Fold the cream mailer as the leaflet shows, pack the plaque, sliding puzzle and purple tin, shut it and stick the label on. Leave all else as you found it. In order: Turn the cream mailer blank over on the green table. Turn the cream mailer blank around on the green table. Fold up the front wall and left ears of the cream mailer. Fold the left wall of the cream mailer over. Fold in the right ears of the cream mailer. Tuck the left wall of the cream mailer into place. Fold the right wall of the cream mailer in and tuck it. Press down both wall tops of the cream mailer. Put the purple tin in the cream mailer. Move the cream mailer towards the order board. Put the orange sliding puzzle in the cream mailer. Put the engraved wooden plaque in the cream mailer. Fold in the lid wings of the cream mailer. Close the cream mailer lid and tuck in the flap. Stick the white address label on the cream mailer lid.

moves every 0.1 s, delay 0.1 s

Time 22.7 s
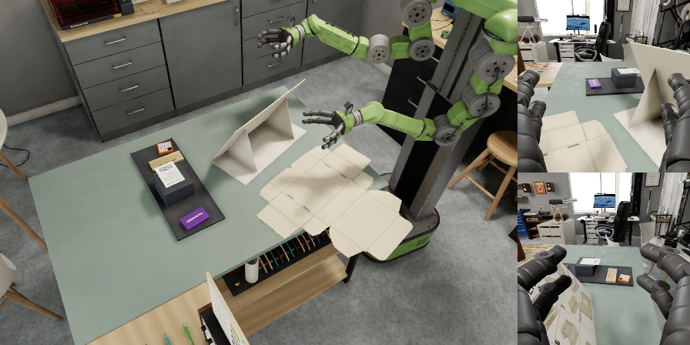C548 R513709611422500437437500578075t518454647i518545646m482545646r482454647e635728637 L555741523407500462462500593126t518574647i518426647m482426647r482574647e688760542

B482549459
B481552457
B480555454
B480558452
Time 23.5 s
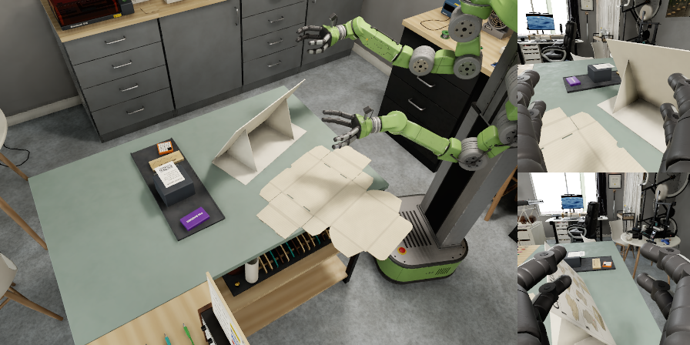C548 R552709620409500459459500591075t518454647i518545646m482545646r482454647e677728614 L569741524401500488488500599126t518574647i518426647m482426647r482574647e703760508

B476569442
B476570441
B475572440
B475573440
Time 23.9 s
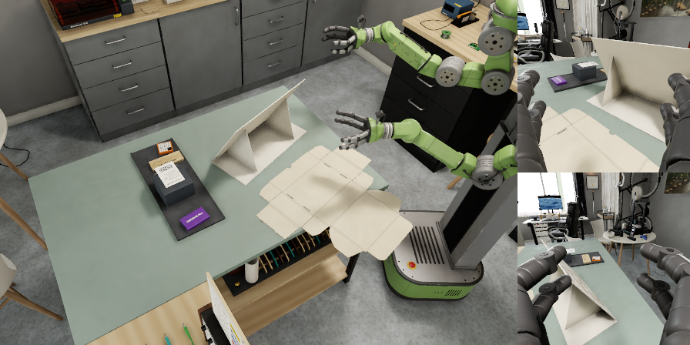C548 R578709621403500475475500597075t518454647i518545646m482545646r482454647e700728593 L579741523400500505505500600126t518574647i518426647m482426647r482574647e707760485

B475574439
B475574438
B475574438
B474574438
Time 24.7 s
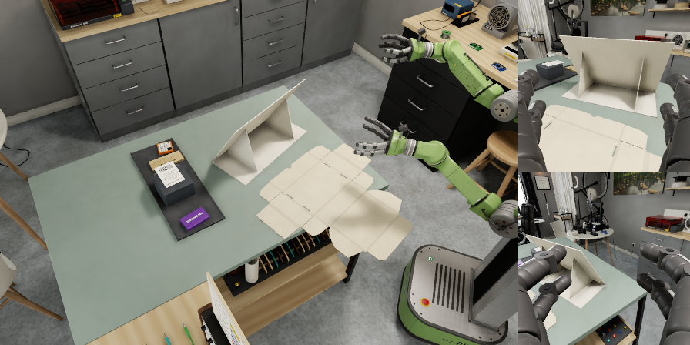C548 R631709607401500511511500599075t518454647i518545646m482545646r482454647e735728538 L597741515408500539539500592126t518574647i518426647m482426647r482574647e704760434

B475571441
B476569442
B477567444
B477566445
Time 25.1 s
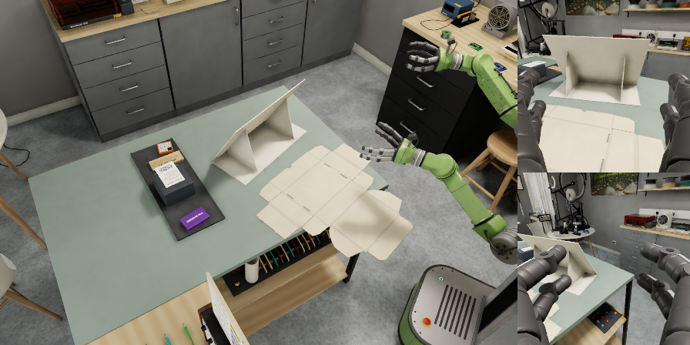C548 R654709594404500528528500596075t518454647i518545646m482545646r482454647e745728508 L605741509416500555555500584126t518574647i518426647m482426647r482574647e696760411

B477564447
B478561449
B480558451
B481555454
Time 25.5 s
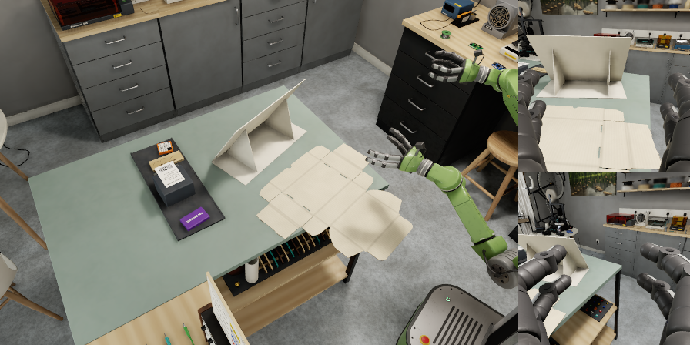C548 R672708578409500543543500591075t518454647i518545646m482545646r482454647e749728480 L611741503426500567567500574126t518574647i518426647m482426647r482574647e686760391

B481553456
B482550458
B483546461
B484542464
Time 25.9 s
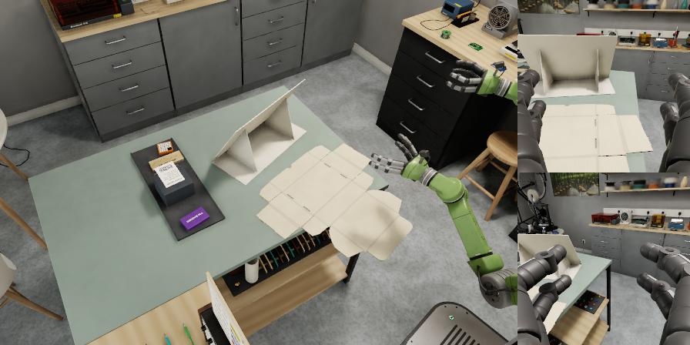C548 R685709564416500554554500584075t518454647i518545646m482545646r482454647e749728456 L615741497435500576576500565126t518574647i518426647m482426647r482574647e675760377

B485539468
B487535470
B489531474
B490527477
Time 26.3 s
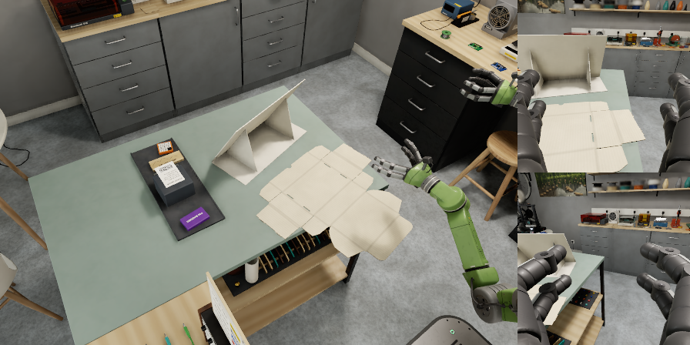C548 R694708552422500562562500578075t518454647i518545646m482545646r482454647e747728438 L617741492443500582582500557126t518574647i518426647m482426647r482574647e665760367

B491524480
B492520483
B494515487
B496510491
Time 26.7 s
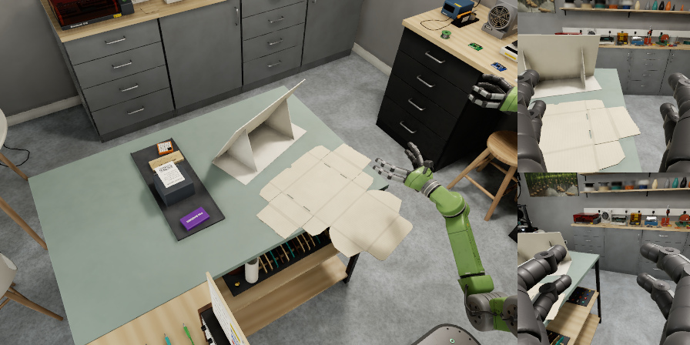C548 R699709544425500567567500575075t518454647i518545646m482545646r482454647e745728428 L618741489448500586586500552126t518574647i518426647m482426647r482574647e659760361

B498506495
hold
hold
hold
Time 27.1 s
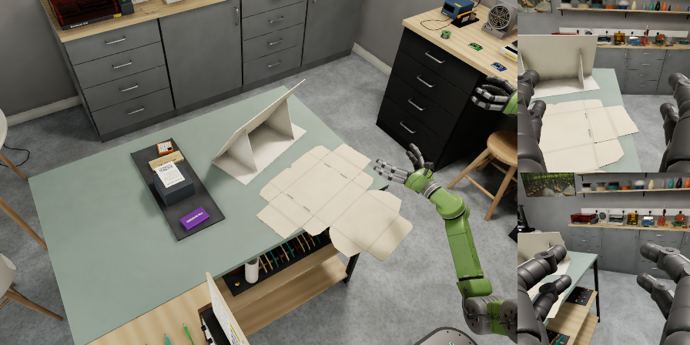C548 R700709542427500568568500573075t518454647i518545646m482545646r482454647e744728424 L619741488450500586586500550126t518574647i518426647m482426647r482574647e657760359

hold
hold
hold
hold
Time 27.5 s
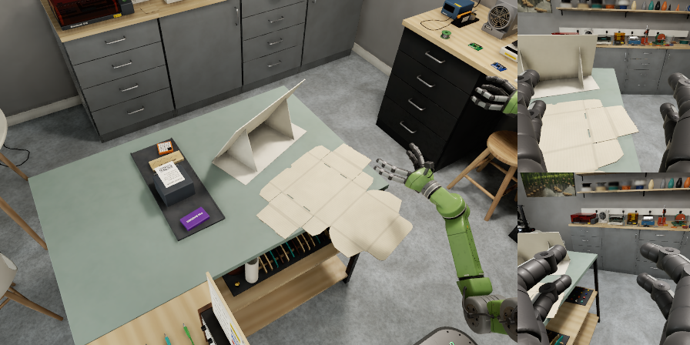C548 R701709542427500568568500573075t518454647i518545646m482545646r482454647e744728424 L619741488450500586586500550126t518574647i518426647m482426647r482574647e657760359

hold
Ri500499500m500499500r500501500 L497499498t500499500i500501500m500501500r500499500
Rt500506500i500494500m500494500r500506500 L484497492499501499500t500494500i500506500m500506500r500494500
Rt500512500i500488500m500488500r500512500 L468494485497503499500t500488500i500512500m500512500r500488500
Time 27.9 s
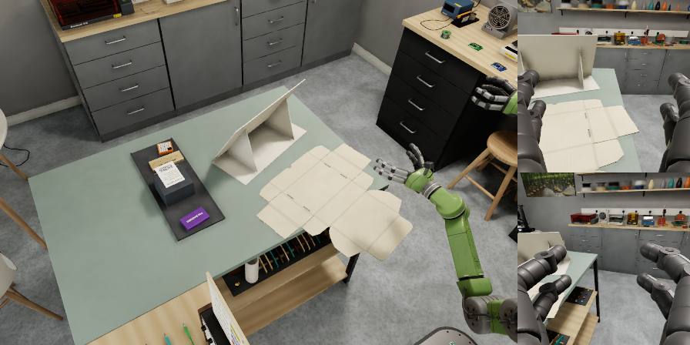C548 R700709542427500568568500573075t518454647i518545646m482545646r482455647e744728424 L619741488450500586586500550126t518574647i518426647m482426647r482574647e657760359

Rt500512500i500488500m500488500r500512500 L453490479496504499500t500489500i500511500m500511500r500488500
Rt500512500i500488500m500488500r500512500 L444488476496505499500t500491500i500511500m500511500r500489500
R489505496498498498500t500512500i500488500m500488500r500512500e498505503 L440488474496505498500t500494500i500511500m500511500r500489500
R475515493496496496500t500512500i500488500m500488500r500512500e495509503 L440487474495505498500t500495500i500511500m500511500r500489500
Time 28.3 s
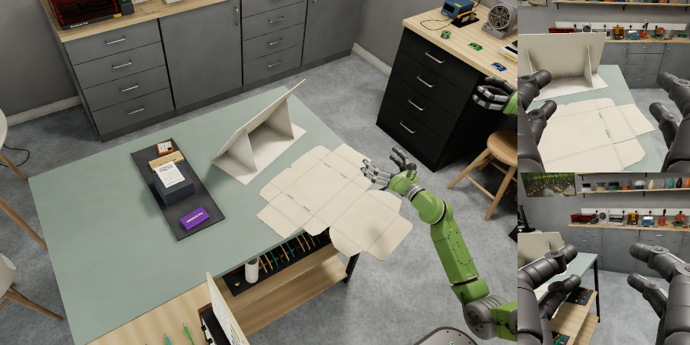C548 R700709542427500568568500573050t518467647i518533646m482533646r482467647e744728424 L601738481454506589589501546105t518561647i518439647m482439647r482560647e655757356

R461525488493493493500t500502500i500496500m500496500r500505500e492509504 L440487473495506498500t500495500i500511500m500511500r500489500e490497506
R448534482491490490500t500508497i500489497m500489497r500512497 L438488471495507499500t500493500i500511500m500511500r500489500
R441538477490489487500t500503500i500498500m500498500r500502500 L438488466494507498500t500492500i500511500m500511500r500489500
R440540472489489486500t500504499i500495499m500495499r500505499 L439489462494507498500t500492500i500511500m500511500r500489500
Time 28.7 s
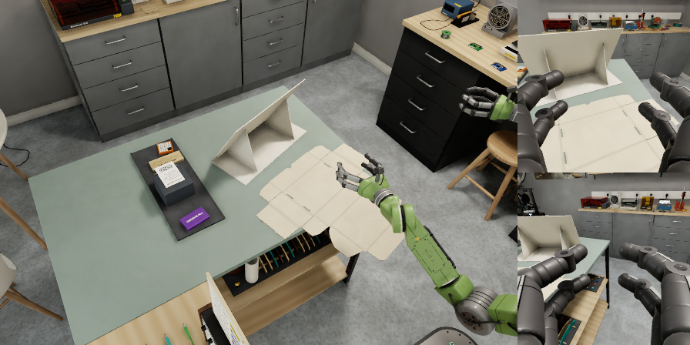C548 R685719538421513560561501579030t518477646i518523646m482523646r482478646e741731426 L575734471462513592592502538085t518554647i518453647m482453647r482547647e648754361

R443540467490489485500t500512496i500482494m500482494r500518494 L442491457494508497500t500491500i500512500m500512500r500488500
R447541463490489484500t500501500i500499500m500499500r500501500 L444494454493508497500t500491500i500512500m500512500r500488500
R450541459491489483500t500509497i500488496m500488496r500512496 L446495451492508498500t500491500i500512500m500512500r500488500
R453541456492489482500t500494503i500509504m500509504r500491504e482500499 L448497449491508498500t500490500i500513500m500513500r500487500
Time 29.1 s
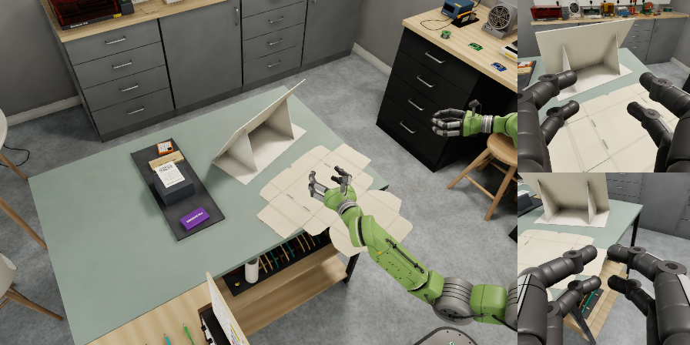C548 R660737525419538544548502588007t518487644i518510643m482510643r482490643e735729426 L550731454473522594596502527060t518543647i518466647m482466647r482533647e630748364

R457541453493490481500e481502499 L449498448491509497500t500488500i500511500m500511500r500489500
R460541450494491480500e481502497 L449498448491509497500t500488500i500506500m500506500r500494500
R464542447496491479500e480499494 L454497453492508497500t500487500i500504500m500504500r500496500
R469542443497491477500r500498500 L463498460493506498500t500496499i500507498m500507498r500494498
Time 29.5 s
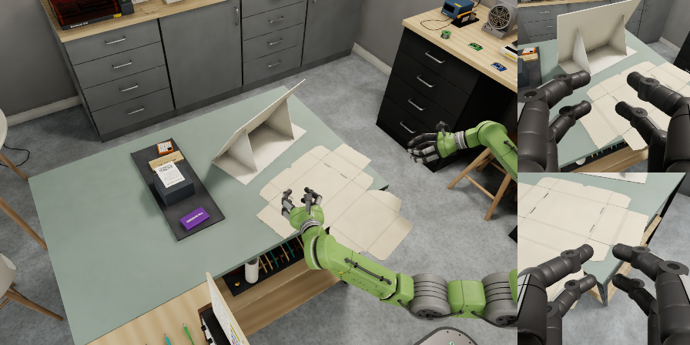C548 R641756506427563527536501593020t518482646i518518646m482518646r482483647e727729424 L528730434487534593599501514034t518529647i518479647m482479647r482521647e607735360

R474542440500491475500 L476497473496504499500t500489496i500518493m500518493r500482493
R478542437503491474500 L490498488t500498500i500501500m500501500r500499500
R482540433508492473500 L500498498499500500500t500491498i500508497m500508497r500492497
R486537428514492472500 Lt500501502i500490503m500490503r500510503
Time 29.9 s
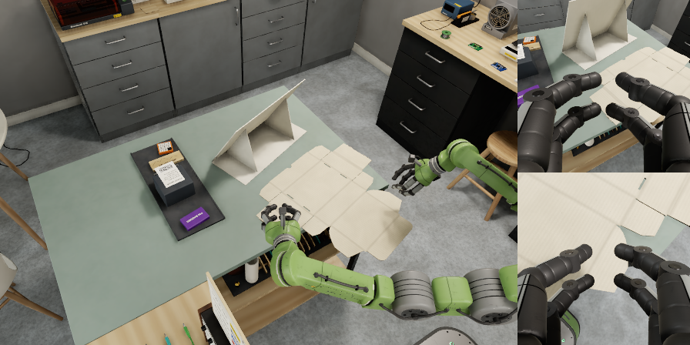C548 R629774481451585519522491597022t518481647i518519647m482519647r482481647e719728420 L516730422494540592600500507011t518518645i518491643m482491643r482509643e594724356

R489529423522491472500
R490519420530491475500
R490504419536490482500
R489490419539489491500
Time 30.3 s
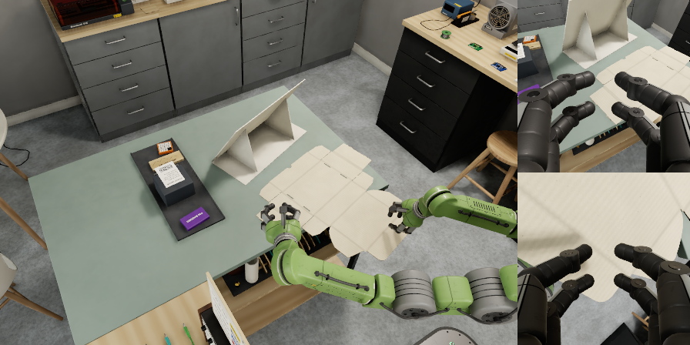C548 R623788451484590542501458591022t518481647i518519647m482519647r482481647e709729407 L516730422493541591600500507020t518519647i518482646m482482646r482518646e595724356

R490487430536489498500
R492494448528491503500
R495500469517494504500
R499501487507497503500
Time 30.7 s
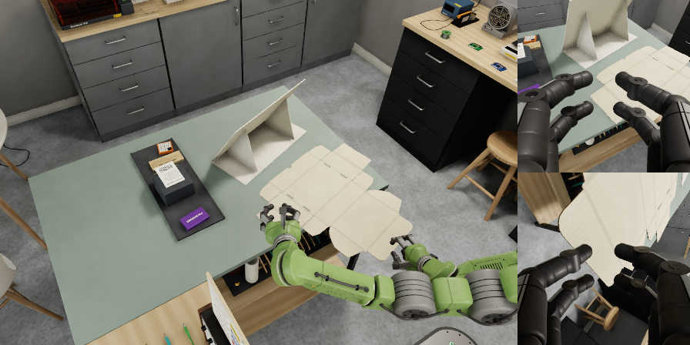C548 R618784423482560578486420558022t518481647i518519647m482519647r482481647e704732391 L516730422493540591600500507022t518519647i518481646m482481646r482519646e595724357

R501500497
R501500500500499500500
hold
hold
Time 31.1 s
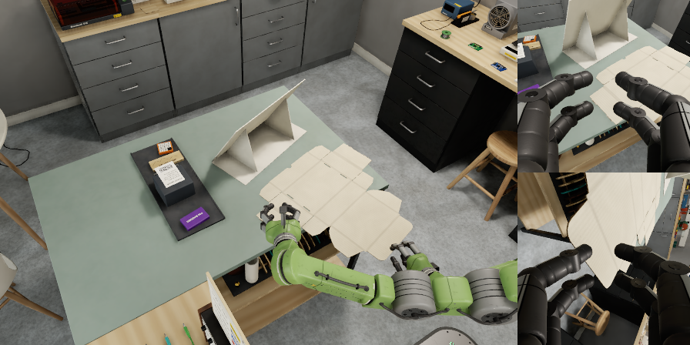C548 R617784420478554581486416552022t518481647i518519647m482519647r482481647e704733389 L516730422493541591600500507022t518519647i518481646m482481646r482519646e595724357

hold
hold
R503500502 L503499501
hold
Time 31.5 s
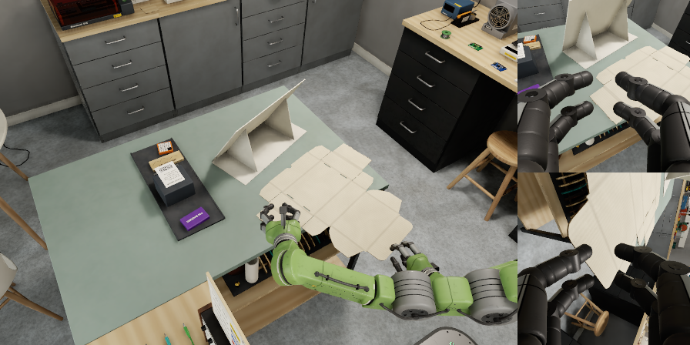C548 R617784420478554581486416552022t518481647i518519647m482519647r482481647e704733389 L516730422493540591600500507022t518519647i518481646m482481646r482519646e595724357

R503500501
hold
L502498499
hold
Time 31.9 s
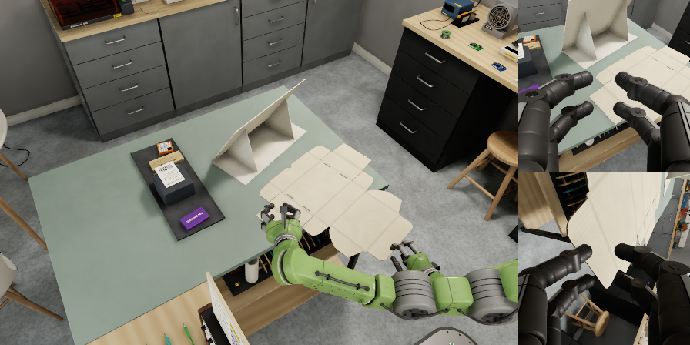C548 R618784421478554581486416552022t518481647i518519647m482519647r482481647e705733389 L516730422493541591600500507022t518519647i518481646m482481646r482519646e595724357

R501502500e498503500 L502501499e498506500
R501509500e498510500 L502508500e498512500
R502517500e498518500 L501517500e499519500
R502523500e498522500 L501523500e499522500
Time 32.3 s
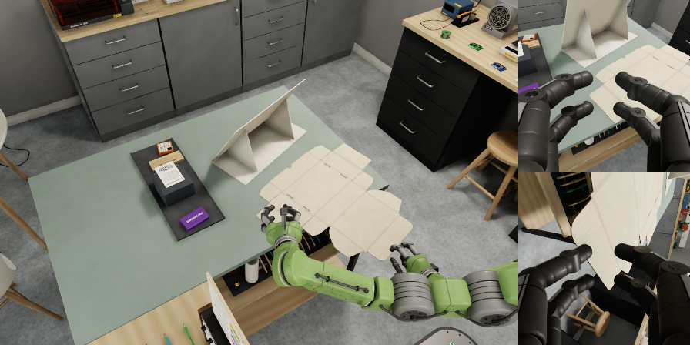C548 R618787421478554581486416552022t518481647i518519647m482519647r482481647e705735389 L516733422493541591600500507022t518519647i518481646m482481646r482519646e595727357

R501527500e497524499 L502527500e500524500
R501526500e497524499 L502525500e500523500
R502522500e498523500 L502521499e499522500
R502514500e499520500 L502514499e498519500
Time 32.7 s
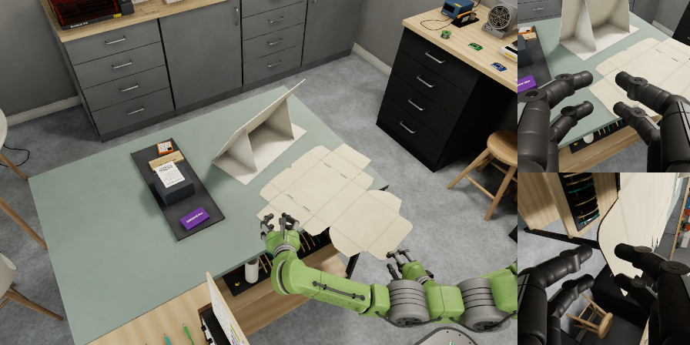C548 R618798421478554581486416552022t518481647i518519647m482519647r482481647e704745389 L516744422493540591600500507022t518519647i518481646m482481646r482519646e595737357

Re499511500
hold
R501499499
hold
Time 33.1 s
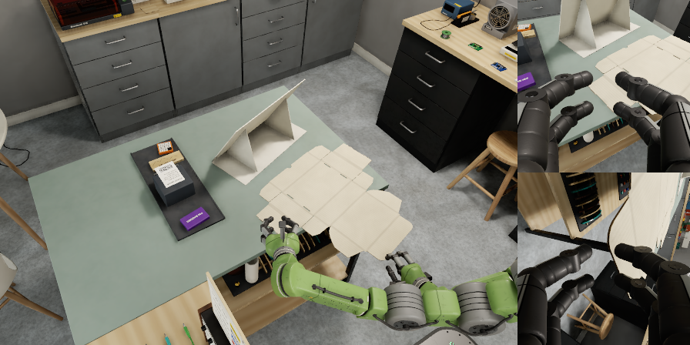C548 R618800421478554581486416552022t518481647i518519647m482519647r482481647e705750389 L516746422493540591600500507022t518519647i518481646m482481646r482519646e595742357

hold
R503501512500505500500
R503501524499509500500
R500501530499508500500
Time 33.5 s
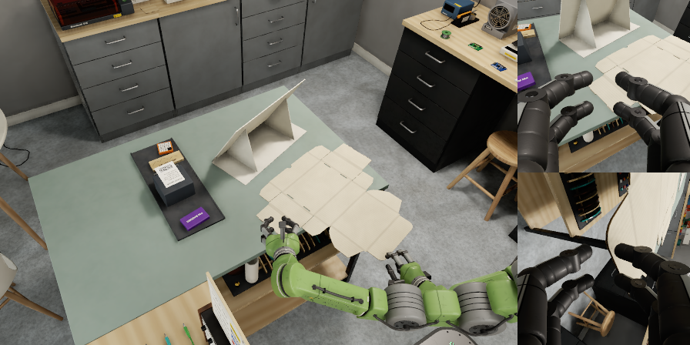C548 R618801424482554582488416553022t518481647i518519647m482519647r482481647e704750389 L516747422493540591600500507022t518519647i518481646m482481646r482519646e595742357

R498500529
R497498525
R498496518t500502500i500498500m500498500r500502500
R500493509t500504498i500494498m500494498r500506498
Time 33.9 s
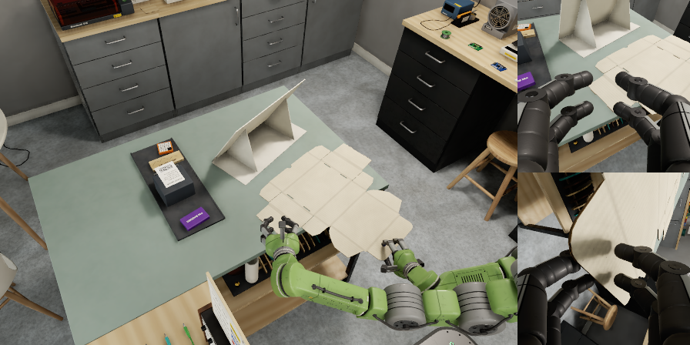C548 R617801435486555582491417554022t518481647i518519647m482519647r482481647e701749393 L516747422493541591600500507022t518519647i518481646m482481646r482519646e595742357

R501491503t500501500i500498500m500498500r500502500
R501493500
Rt500499501
hold
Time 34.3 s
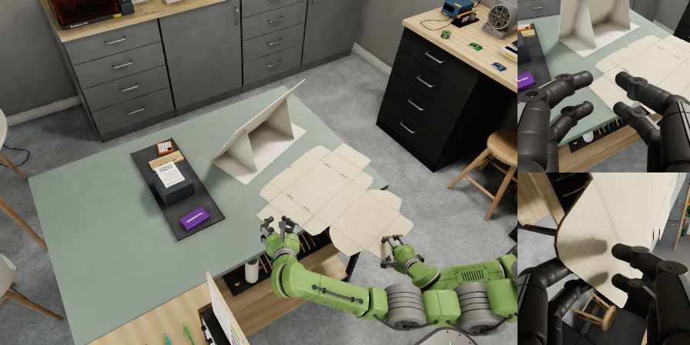C548 R617798437486555582491416554018t518482647i518517647m482516647r482483646e701749394 L516747422493540591600500507022t518519647i518481646m482481646r482519646e595742357

Rt500505500i500495500m500495500r500505500
hold
Rt500505500i500495500m500495500r500505500
Rt500505500i500495500m500495500r500505500
Rt500505500i500495500m500495500r500505500
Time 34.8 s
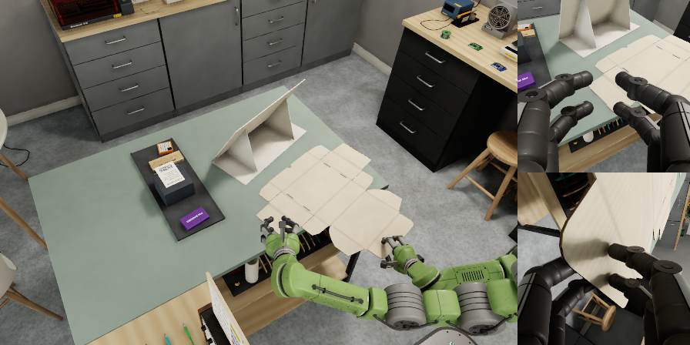C548 R617798437486555582491416554009t518487647i518512647m482512647r482488647e701749394 L516747422493540591600500507022t518519647i518481646m482481646r482519646e595742357

Rt500500499i500495500m500498500r500505500
Ri500499500m500500499r500505500
Rt500507497i500492496m500491496r500507497
Rt500518492i500478488m500476488r500522488
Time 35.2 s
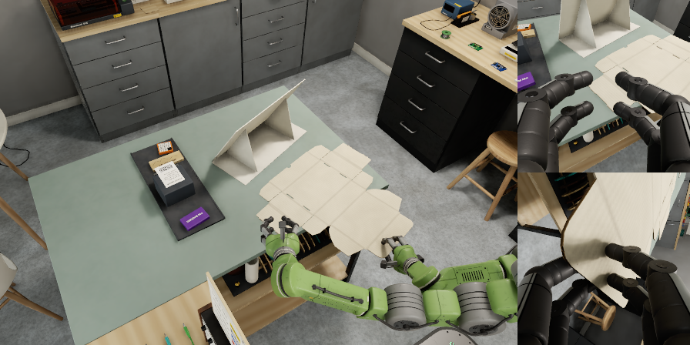C548 R617798437486555582491416554006t518488646i518510647m482511647r482492647e701749394 L516747422493540591600500507022t518519647i518481646m482481646r482519646e595742357

Rt500526486i500466477m500464478r500533477
Rt500527485i500463474m500461474r500535474
Ri500464475r500535475
hold
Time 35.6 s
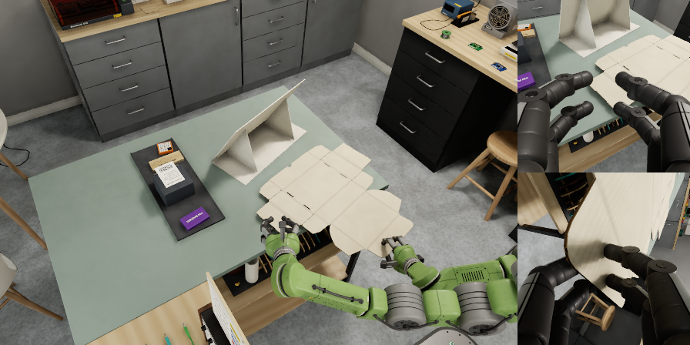C548 R617798437486554583490416553000t518492645i518507646m482509646r482494646e701749394 L516747422493540591600500507022t518519647i518481646m482481646r482519646e595742357

Rt500525486
hold
R504499503499499501500
R508498508499497501500
R513498516499495500500
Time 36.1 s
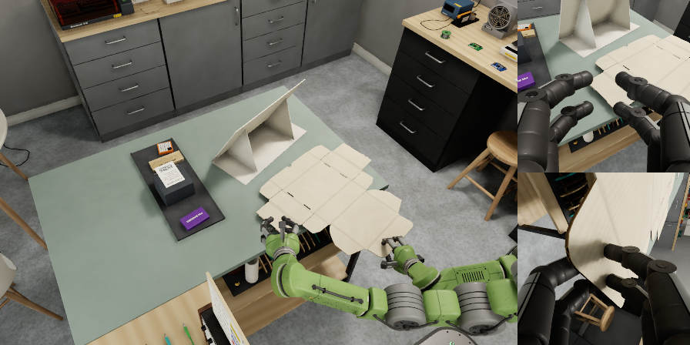C548 R617798437485554583490416553000t518493646i518507646m482509646r482494646e702749394 L516747422493540591600500507022t518519647i518481646m482481646r482519646e595742357

R517499524498492500500
R521500531498490500500
R524500535499488501500
R526500536499487501500
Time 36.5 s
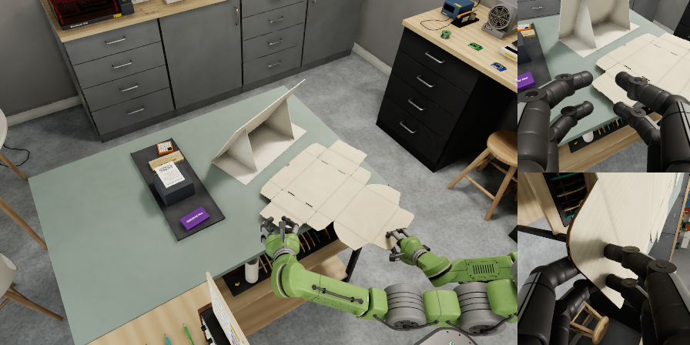C548 R623798446476554581484416552000t519493646i518507646m482508646r482494646e715752398 L516747422494540591600500507022t518519647i518481646m482481646r482519646e595742357

R527500536499486500500
R528500536499486500500
R530501535499485500500
R531501534499485500500e538499495 L501499500
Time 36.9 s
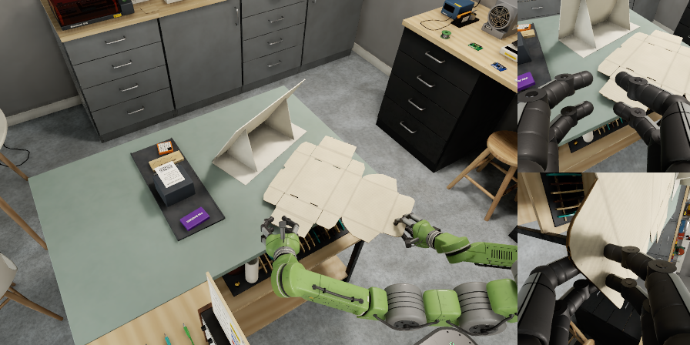C548 R634798461461554575474416548000t519493646i518507646m482508646r482494646e734754401 L516747422494540591600500507022t518519647i518481646m482481646r482519646e595741357

R531501534499485500500e531501491
R529501535498485500500e521500490
R528501536498485500500e510500491
R527501538499486500500e500500494
